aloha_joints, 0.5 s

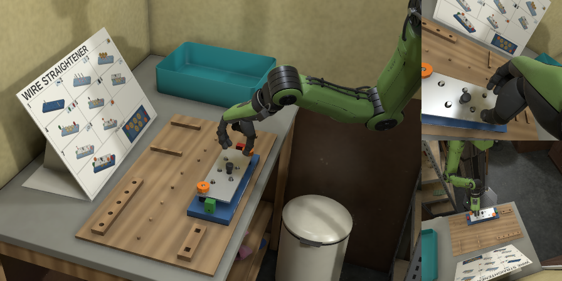R joints -6 28 127 -95 50, 413 -320 106, -1 -1 -100, 75 -66 0, 39, tips 15 20 124, 24 74 125, 6 74 126, -10 40 66. Torso joints 757. Base. Camera 569 703 808, -8 -83 -55, -100 8 2
[-0.103, 0.492, 2.211, -1.658, 0.877, 0.41, 0.015, 0.020, 0.124, 0.024, 0.074, 0.125, 0.006, 0.074, 0.126, -0.010, 0.040, 0.066, 0.757, 0.000, 0.000, 0.000]

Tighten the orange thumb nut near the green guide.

[-0.054, 0.397, 2.176, -1.582, 0.467, 0.41, 0.015, 0.020, 0.124, 0.024, 0.074, 0.125, 0.006, 0.073, 0.126, -0.010, 0.040, 0.066, 0.757, 0.000, 0.000, 0.000]
